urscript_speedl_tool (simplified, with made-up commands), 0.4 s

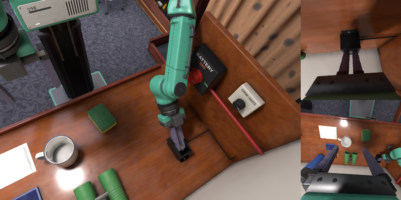R -193 391 212, 0 100 0, 86 0 52, 80. L 196 676 182, 38 67 -64, 86 0 51, 8. Camera 1576, 12 88 46, 99 -13 0

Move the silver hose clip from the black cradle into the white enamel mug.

right: speedl(in_tool([0.000, -0.003, 0.000, 0.00, 0.00, 0.00]), a=5)
right: rq_move(0)
left: speedl(in_tool([-0.037, 0.002, -0.032, 0.00, 0.00, 0.00]), a=5)
left: rq_move(255)
